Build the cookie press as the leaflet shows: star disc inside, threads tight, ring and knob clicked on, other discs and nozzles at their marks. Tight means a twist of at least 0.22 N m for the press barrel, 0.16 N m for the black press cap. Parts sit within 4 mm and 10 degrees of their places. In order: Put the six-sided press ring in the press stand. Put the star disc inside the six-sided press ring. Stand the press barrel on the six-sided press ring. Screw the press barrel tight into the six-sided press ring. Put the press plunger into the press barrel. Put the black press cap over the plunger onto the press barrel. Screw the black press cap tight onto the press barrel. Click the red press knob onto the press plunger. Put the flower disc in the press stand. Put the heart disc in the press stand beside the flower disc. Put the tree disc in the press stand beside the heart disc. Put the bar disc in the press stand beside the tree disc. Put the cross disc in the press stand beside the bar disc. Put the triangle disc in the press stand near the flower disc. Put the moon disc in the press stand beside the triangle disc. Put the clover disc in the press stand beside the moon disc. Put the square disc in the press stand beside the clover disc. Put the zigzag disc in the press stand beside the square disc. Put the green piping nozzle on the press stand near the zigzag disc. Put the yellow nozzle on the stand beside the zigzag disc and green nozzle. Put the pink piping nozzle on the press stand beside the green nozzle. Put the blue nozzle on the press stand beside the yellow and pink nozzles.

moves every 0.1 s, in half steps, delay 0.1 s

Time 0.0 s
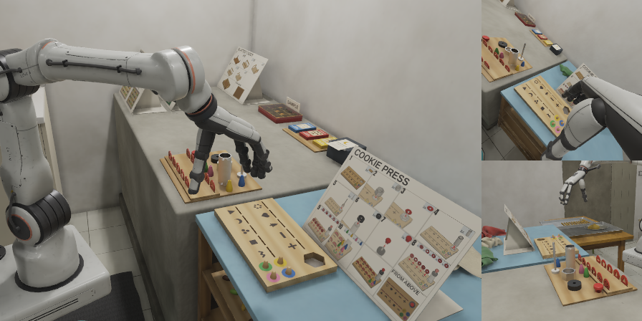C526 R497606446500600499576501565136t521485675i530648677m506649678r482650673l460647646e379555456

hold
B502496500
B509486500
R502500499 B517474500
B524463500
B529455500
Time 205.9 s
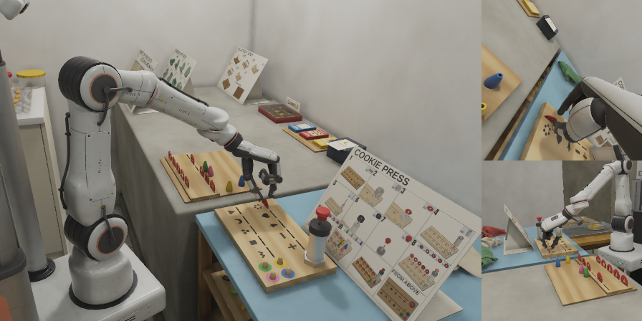C526 R528655520523593472593488535006t521546677i523586678m509562605r486557594l470555584e424555448

R437448535
R423456544
R419474548
R415488550
R413498550
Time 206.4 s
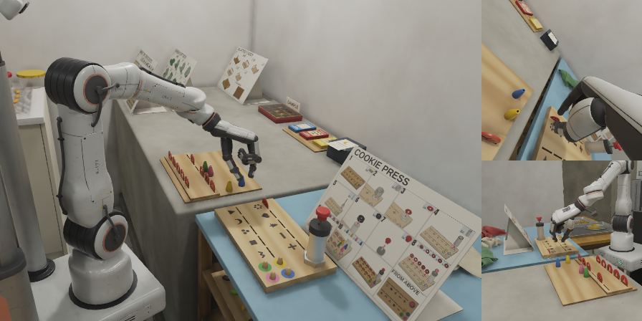C526 R508646531524593472593487535006t521547677i523586678m509562606r486557594l470555584e421555444

R411500551
R413500550498500505500
R411502551
R411502551
R411500551
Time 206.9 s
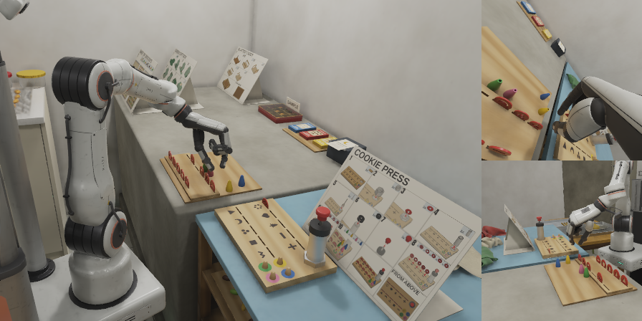C526 R484646545523593472593487535006t521547677i523586678m509562606r486557594l470555584e422555450

R411502551500502504500
R413508550
R419518548500500504500
R430534540
R448542530
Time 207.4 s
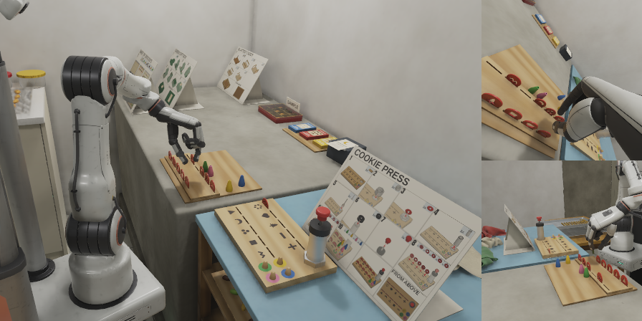C526 R461650559522593471593488535006t521547677i523586678m509562606r486557594l470555584e420557463

R470540516
R487528506
hold
hold
hold
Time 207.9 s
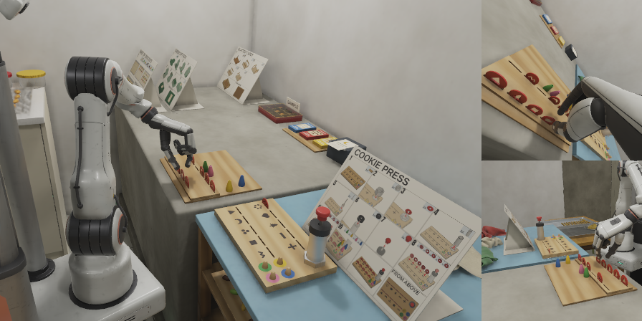C526 R457656561521593471593489535006t521547677i523586678m509562606r486557594l470555584e419558467

hold
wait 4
R500516500t500506500i500495500
R500530500
R502530499t500506500i500494500
R501518497t500505500i500494500
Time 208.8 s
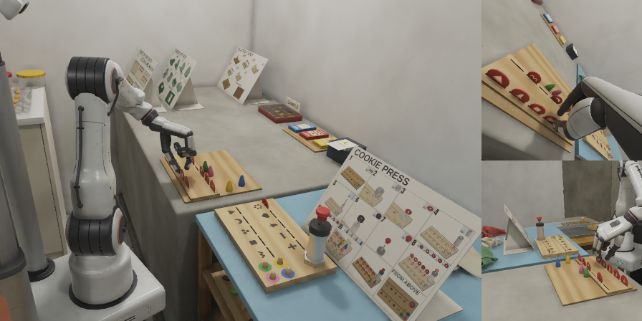C526 R456660561521593471593490535000t521552677i523582678m509562606r486557594l470555584e419559469

R499508498t500505500i500494500
Rt500505500i501494500
Rt501502499i501497499
Rt501505498i501493497m500500498r500500498l500500499
R501498497t501509496i501490496m500499495r500500496l501500496
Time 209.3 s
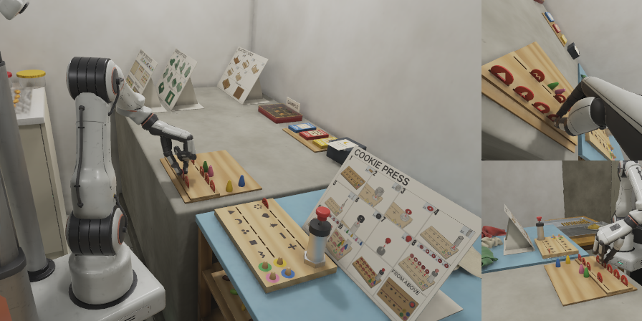C526 R456662561521593471593489535000t521556677i523576679m509562605r486557594l470555584e419559470

R501494497t501510496r500500496l501501496
R501484497t501510497i502490497m500500495r500500496l501501496
R502474499m501500495r500500496l501501496
R502466499r500501496
R501466497m500500496r500501496l500501497
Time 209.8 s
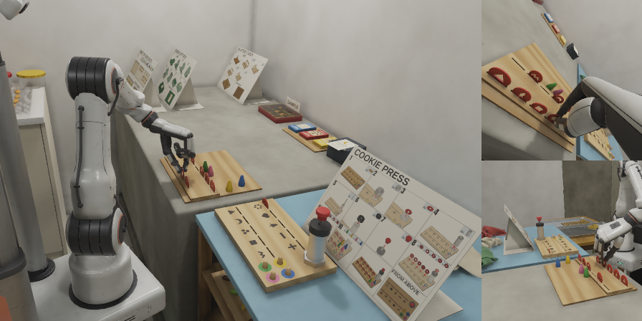C526 R457658561521593472593489535000t521556676i524576678m509562597r486557587l470557578e419558468

R499478498m500500496r500501496l500501497
R499492498
Rm500500496r500501497l500501497
hold
Rm500501497r499502498l500501498
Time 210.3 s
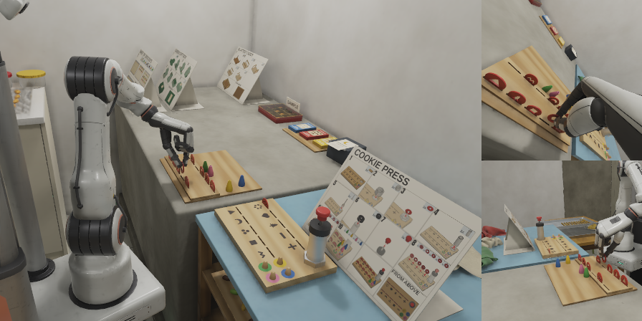C526 R456654561521593471593489535000t521556676i524576679m509562592r486558582l469558574e419558467

hold
R503496497m500502498r499502499l500501499
R509480491
R519464485
R543454469
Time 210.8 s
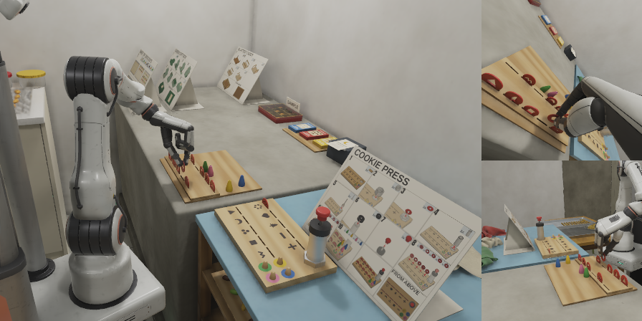C526 R459651560521593471593489535000t521556676i524576679m509564589r485560580l469560572e420557464

R564456453500502500500
R579472442
R587488436
R591496435501500497500
R591498435
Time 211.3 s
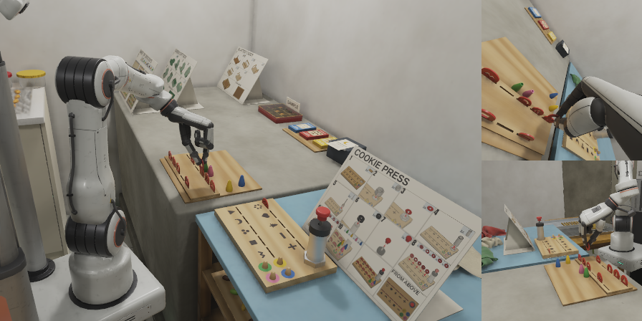C526 R480644545520594472594490534000t521556676i524576678m509564589r485560580l469560572e422555449

R590500433
R592500432500502496500
R591498435
R589500435
R591500435500500496500
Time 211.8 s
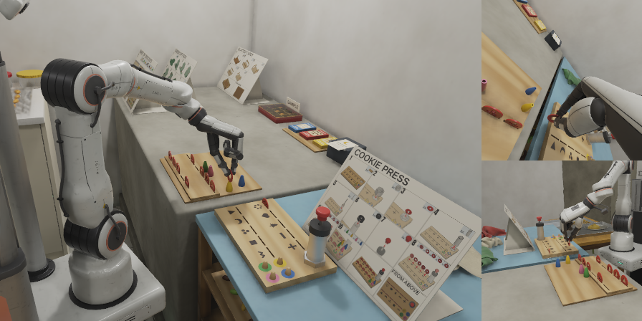C526 R505644528520594472594490533000t521556676i524576678m509564589r485560580l469560572e419555441

R589500435
R589506435
R589514435502502495500
R579532442
R566546452
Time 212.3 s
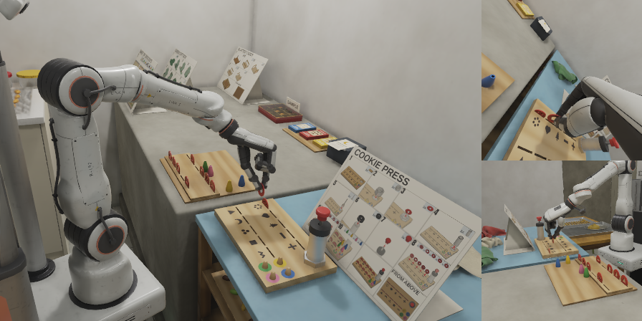C526 R529648511521594472594489532000t521556676i524576679m509564589r485560580l469560572e419555442

R544550467t502510497r500501499
R521540484
R506522495
hold
hold
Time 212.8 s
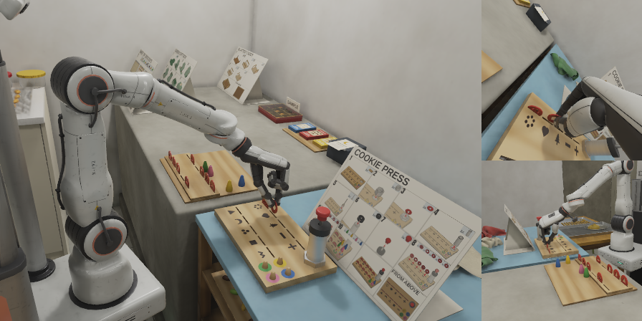C526 R535657506522594472594488532000t522556676i524576679m509564589r486561579l469560572e422555445

hold
hold
R499504498499498498500
R497508497498496496500
R497508497
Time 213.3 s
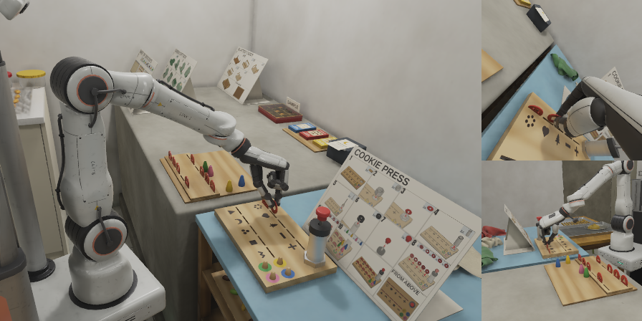C526 R535658506524593472593486534000t522556676i524576679m509564589r486561579l469560572e422555445

R499508498
R500506500
R500504500
hold
hold
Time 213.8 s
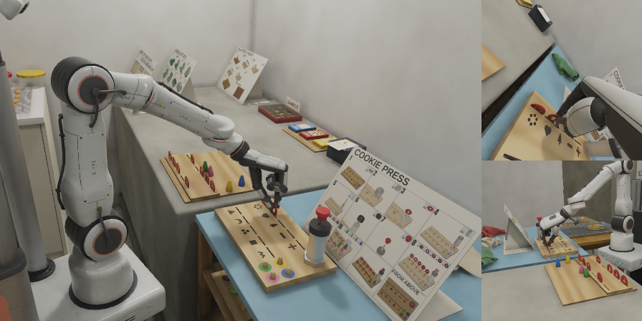C526 R535659506524593472593486534000t522556676i524576679m509564589r486561579l469560572e423555445

hold
R499508498
R499516498
R501518497
R502514499
hold
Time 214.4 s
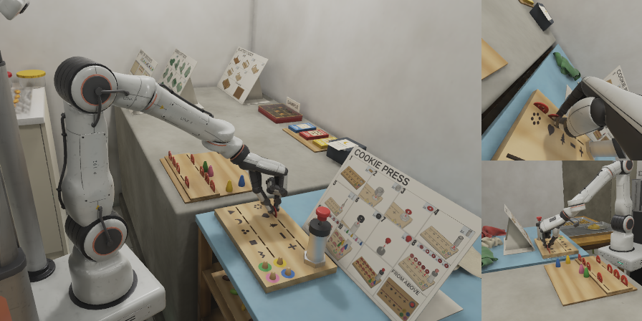C526 R535663506524593472593486534000t522556676i524576679m509564589r486561579l469560572e424555447

hold
hold
R499500498t501505498i500495498
Rt500499500i500499500
R499500498i500501500
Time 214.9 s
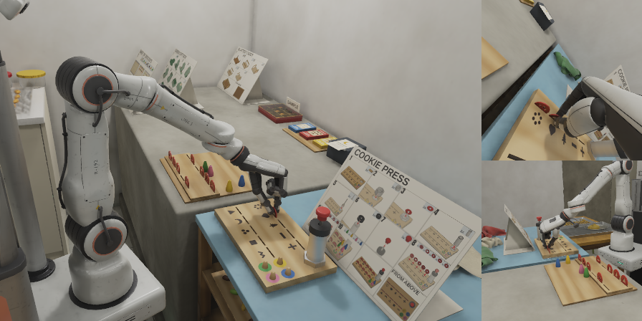C526 R535663506524593472593486534000t521556676i523576679m509564589r486561579l469560572e424555447

Rt500499500i500502500
Rt500498500i500502500
Rt500497500i500503500
Rt500490500i499509499m500499506r500498505l501498504
Rt500489500l500498504
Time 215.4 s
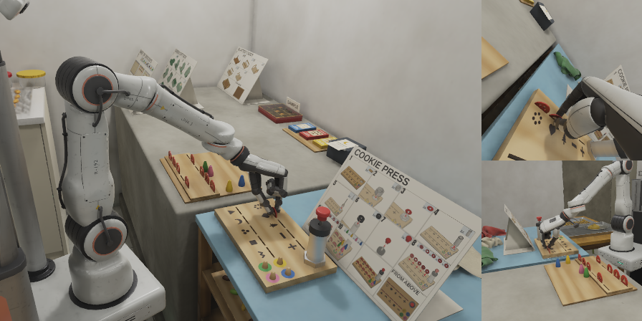C526 R535663506524593472593486534000t521552676i523580678m509564590r486560581l469559573e424555447

Rt501489500i499506500m500498511r500496506l501497508
Rt501492501m500500506r500498507l500499505
Rt501494501m499502505r500499506l500500504
Rm499500503r500501505l501500502
Rt501496501m500500503r500500503l501500502
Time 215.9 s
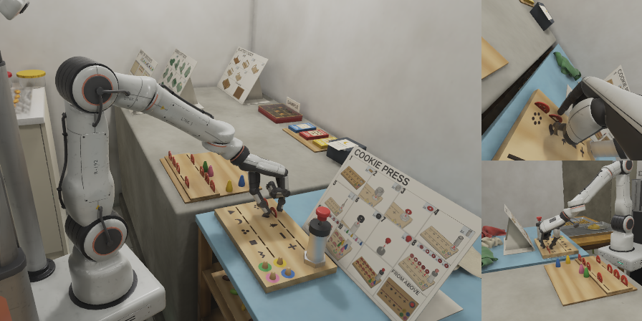C526 R535663506524593472593486534010t521544676i523587678m509563601r486557591l469557581e424555447

Rm500500503r500500503l501500502
Rm500500503l500500502
Rt502498502
R499496498m500499502l501499501
R499488498l501499501
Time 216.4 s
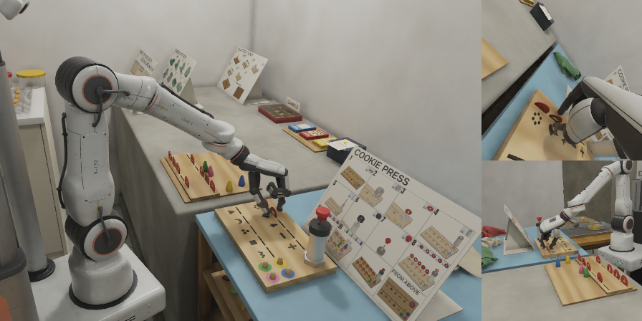C526 R535663506524593472593486534010t521544677i523587678m509562605r486557594l469556584e424555447

R496476502t501499501
R492460506t499503500
R476450520t499505499
R456444540
R438448557501500502500
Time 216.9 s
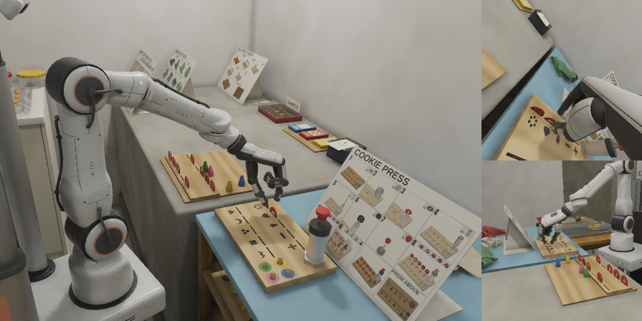C526 R530652511525593472593485534007t521546677i523587678m509562606r486557594l470556584e420555443

R425460567
R419476572499500503500
R416490576
R418500575498500505500
R418502575
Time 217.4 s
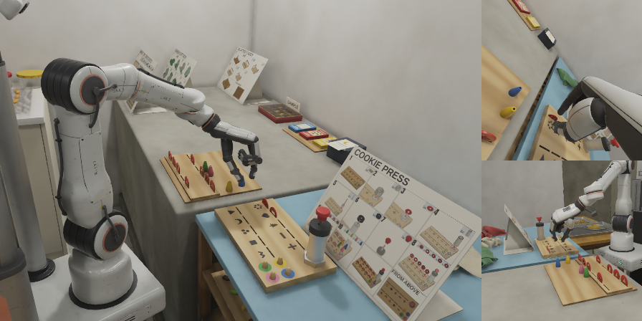C526 R508646530525593472593486534006t521547677i523586678m509562606r486557594l470556584e421555444

R416502576
R416500576
R416500576500500504500
R418502575
R418502575
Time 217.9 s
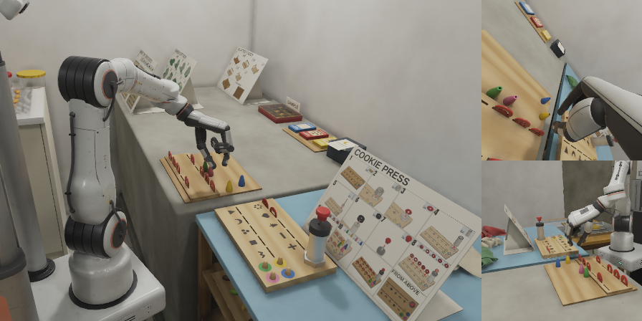C526 R486646551524593471593487534006t521547677i523586678m509562606r486557594l470556584e423556456

R416500576500498504500
R416500576
R416500576
R415502574
R417502573
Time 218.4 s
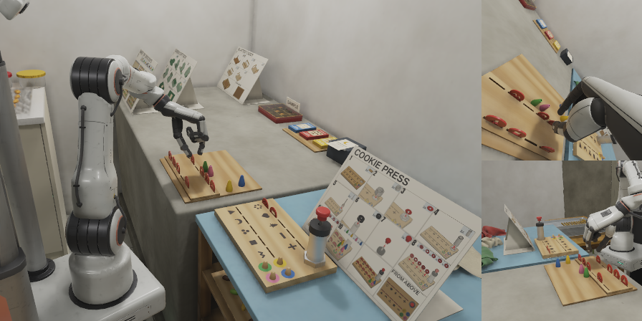C526 R462646571523593471593488534006t521547677i523586678m509562606r486557594l470556584e420560474

R420514571500500504500
R428534564
R445544549
R469542527
R485530511
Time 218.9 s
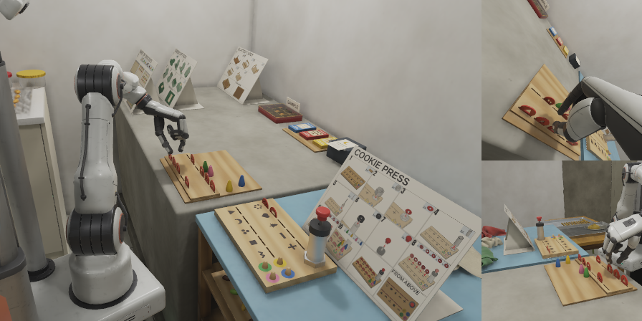C526 R446654586522593470593489534006t521547677i523586678m509562606r486557594l470556584e415568490

hold
hold
hold
hold
R502514499t500503500i500497500
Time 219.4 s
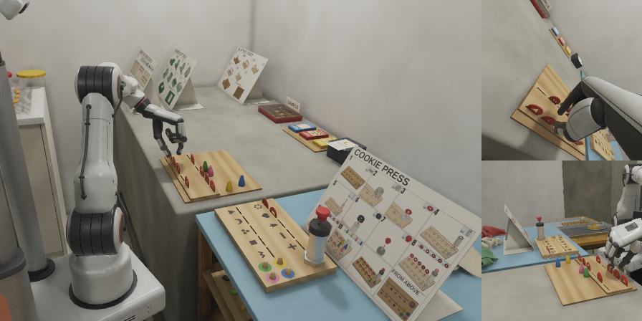C526 R445656587521593471593489534006t521547677i523586678m509562606r486557594l470556584e415568490

R502528499t500506500i500495500
R502528499501498502500i500494500
R501518497t500506500i501494500
R501508497t500505500i501494500
Rt500505500i501494500
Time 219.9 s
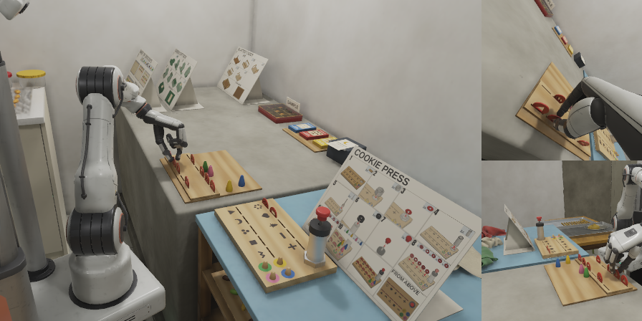C526 R445662587521594471593490535000t522555677i523578679m509562606r486557594l470556584e415569491

hold
Rt500504498i500495498m500500499r500500499
Rt501508497i501492497m500500496r500500496l500501497
R499494498t501511496i502491496m500499495l501501496
R499484498m500500495r500500496
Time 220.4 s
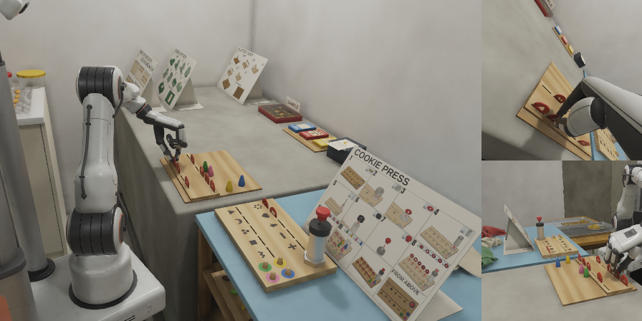C526 R445662587521594471593490535000t522556677i523576678m509562602r486557591l470556582e415569491

R499472498i502490497m500500495r500500496l501501497
R501466497i501490497m500500496r500500496l501501497
R501466497m500500496r500501496l500501497
R501478497m500500496r500501496l500501497
Rm500500496r500501496l500501497
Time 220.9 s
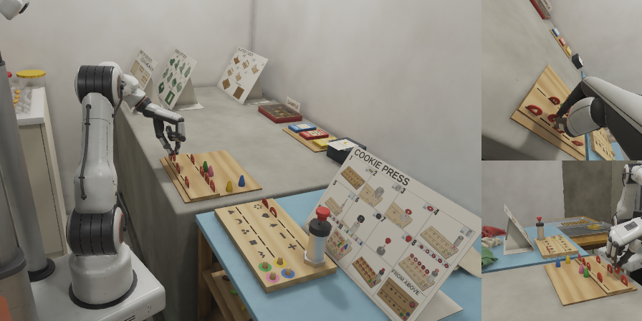C526 R445655587521594472593490535000t522557676i523576678m509562595r486558585l470558577e415568489

Rm500500496r500501496l500501497
Rm500501496l500501497
Rr499502498
Rm500502498r499502498
R501494497
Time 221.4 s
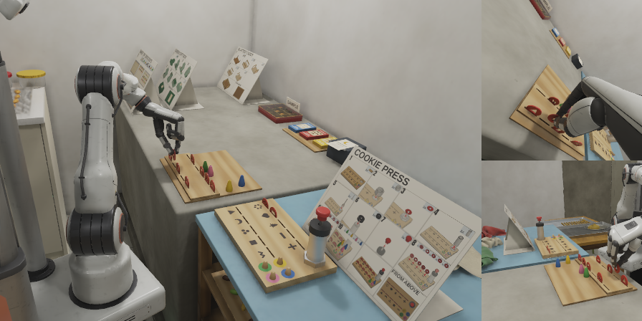C526 R445655587521594472593490535000t522557676i523576678m509563590r486560580l469559573e415568489

R507480490
R518464481
R537454461
R557456441
R571470428501502497500
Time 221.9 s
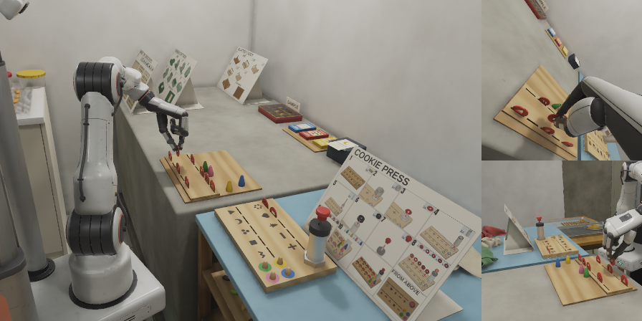C526 R453646579521594472593490535000t522557676i523576678m509564589r486560580l469560573e418563480

R575488424
R578496421499500498500
R580498420
R578498421
R580500420
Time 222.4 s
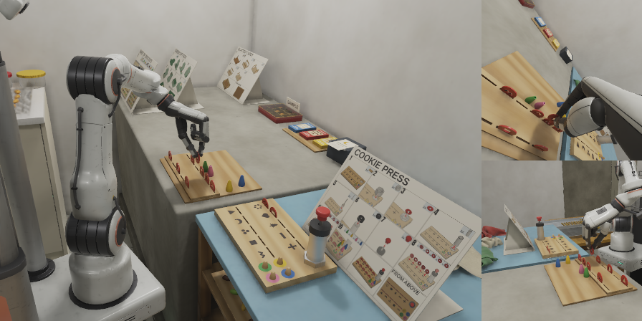C526 R475644558521594472593490535000t522557676i523576678m509564589r486560580l469560573e422557461

R580498420
R580498420
R578498421500500496500
R578498421
R579498422
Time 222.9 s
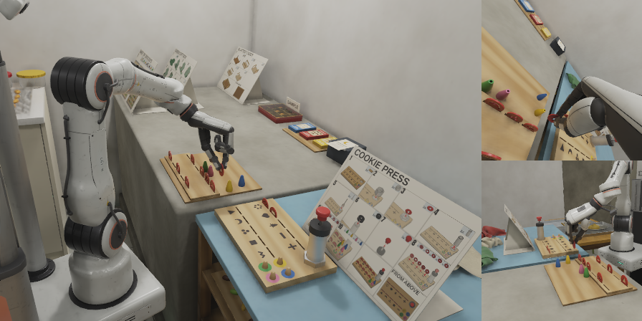C526 R496644537522594472593489535000t522557676i523576678m509564589r486560580l469560573e421555445

R580500420501502497500
R578500421
R578498421500500496500
R579496422
R579500422
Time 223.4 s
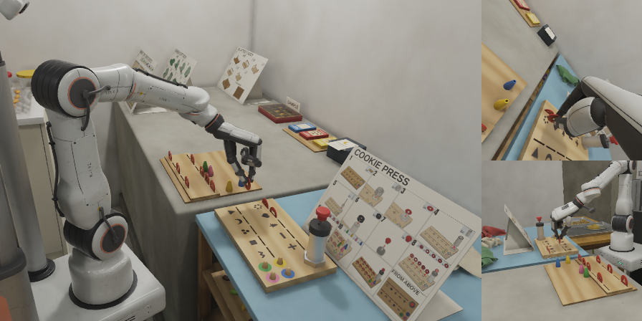C526 R518645516522594473593489534000t522557676i523576678m509564589r486560580l469560573e416555437

R581504422
R577514423500502496500
R569532429
R559546440
R539548460
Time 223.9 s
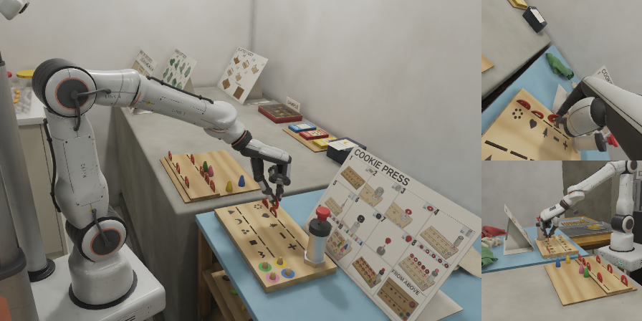C526 R538651496522594473593488534000t522557676i523576678m509564589r486560580l469560573e417555441

R520540480
R507522492
R502506499
hold
hold
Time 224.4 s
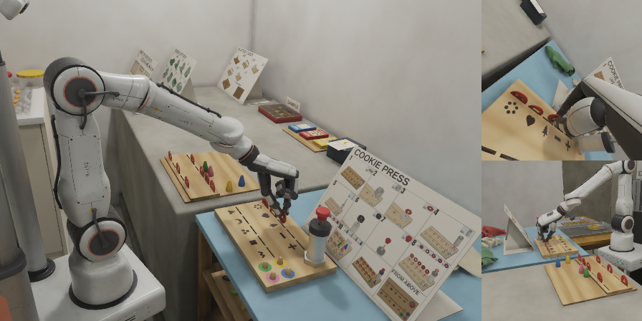C526 R540657494523594473593487534000t522557676i523576678m509564589r486560580l469560573e419555442

R500500500499498498500
hold
hold
hold
R497502499
R497504499
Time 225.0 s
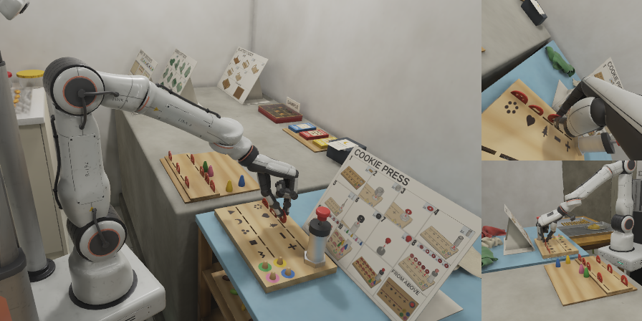C526 R541657494524593473593486535000t522557676i523576678m509564589r486560580l469560573e419555442

R499506498
R500508500
R500506500
R500502500
R499500498
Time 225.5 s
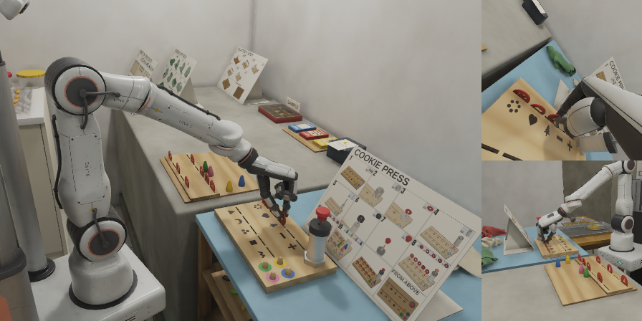C526 R540659494524593473593487535000t522557676i523576678m509564589r486560580l469560573e420555443

hold
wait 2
R500508500
R500516500
R500518500
R499514498
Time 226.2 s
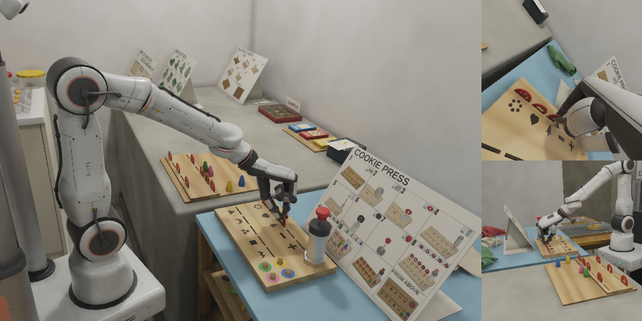C526 R540661494524593473593487534000t522557676i523576678m509564589r486560580l469560573e421555444

R499508498
R499502498502500499500
hold
hold
Rt501507498i501492497r500501499
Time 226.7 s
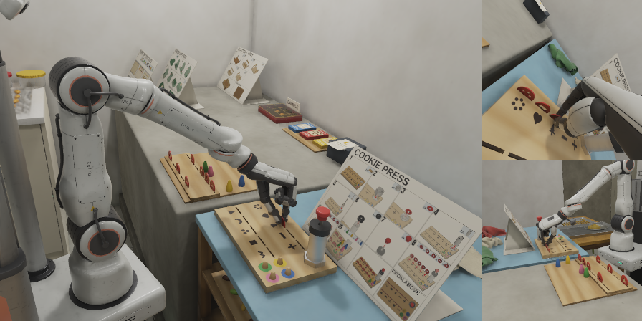C526 R540663494524593473593486534000t522557676i523576678m509564589r486560580l469560573e421555444

Rt500502499i500497499
R500500500t500499500i500501500r500499500
Rt500499500i500502500r500499500
Rt500499500i500502500
Rt501498500i500503500
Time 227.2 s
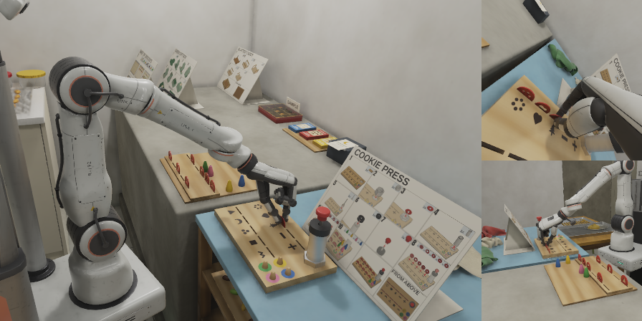C526 R540663494524593473593486534000t521555677i523577678m509564589r486559580l469559573e421555444

Rt500494500i499507500m500499502r500500502l500499502
Rt501490500i499508500m500501505r500497504l500500504
Rt500489500m500500507r500498508l501497507
Rt500491500m500496508r500499506l500499504
Rt500493501m500498509r500500504l501498506
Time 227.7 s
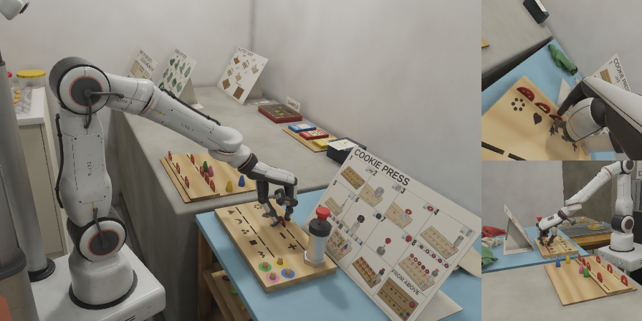C526 R540663494524593473593486534007t521546676i522586678m509564596r486557586l469557578e421555444

Rr500500503l501498504
Rm500500503r500500503l501498504
Rt501497501m500500503r500500503l500500502
Rt501498501r500500503l500500502
Rt501499501r500500503
R499498498
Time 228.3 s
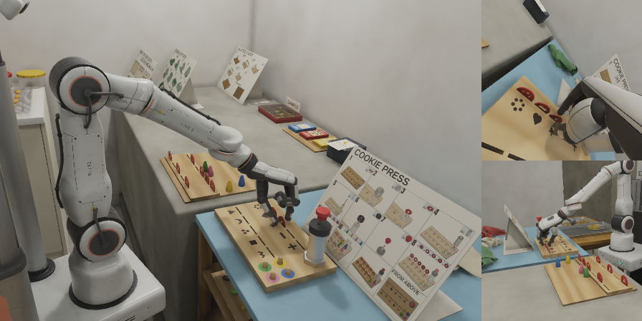C526 R540663494524593473593486534009t521544676i522586678m509562605r486557592l469555584e421555444

R499492498l501500500
R497482499t501500500
R495468502t500503500
R485456511
R463446525t500503500
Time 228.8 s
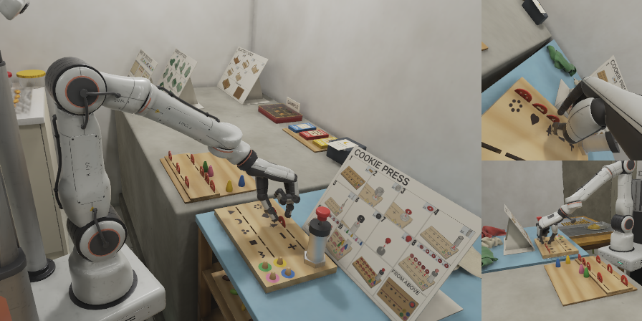C526 R539658495524593473593486534008t522545677i522586678m509562605r486557594l470555585e418555442

R441444540499500503500
R424452554
R415468560
R410484563
R410496563498502505500
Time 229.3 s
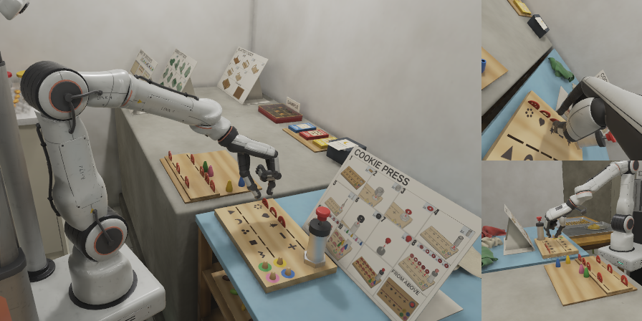C526 R521646508525593473593485534006t522547677i522586678m509562605r486557594l470555585e413556433

R409500565
R411502565
R410502563
R408502564
R408502564499500507500
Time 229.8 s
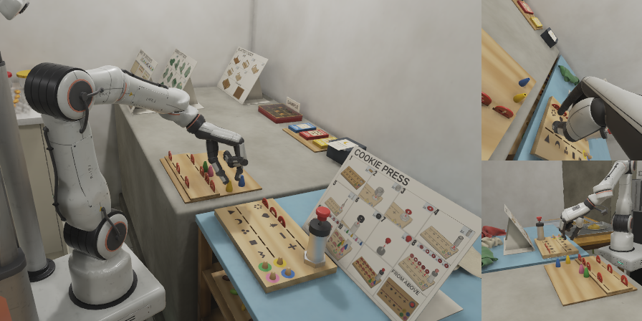C526 R496645525524593472593486534006t522547677i522586678m509562605r486557594l470555585e418555435

R411502565
R409502565
R412508562
R418524557500500504500
R430540549
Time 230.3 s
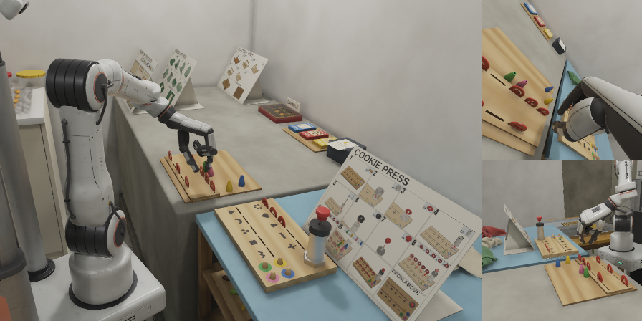C526 R471647542523593472593487534006t522547677i522586678m509562605r486557594l470555585e421555448

R453544532500500504500
R475540518
R492522506
hold
hold
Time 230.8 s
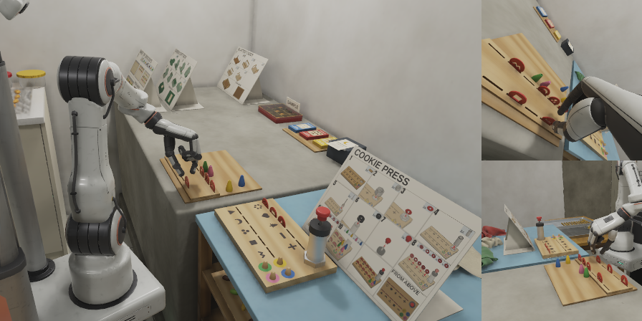C526 R462656549521593471593489534006t522547677i522586678m509562605r486557594l470555585e420556456

hold
R501500497
hold
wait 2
R501516497t499506500i500495500
R500530496498498501500
